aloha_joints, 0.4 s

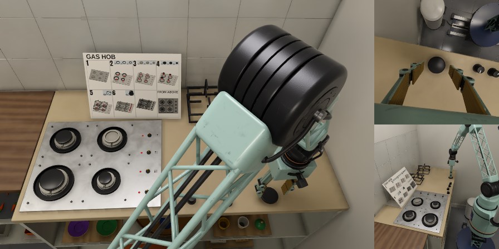R joints 53 36 111 0 33 -58, 459 -566 50, 0 0 -100, -9 100 0, 88. Torso joints 101. Camera 30 -202 1005, 61 -4 -79, -3 -100 3
[0.923, 0.631, 1.940, 0.005, 0.576, -1.015, 0.50, 0.101]

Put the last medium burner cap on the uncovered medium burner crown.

[0.921, 0.659, 1.950, 0.000, 0.535, -1.009, 0.50, 0.101]
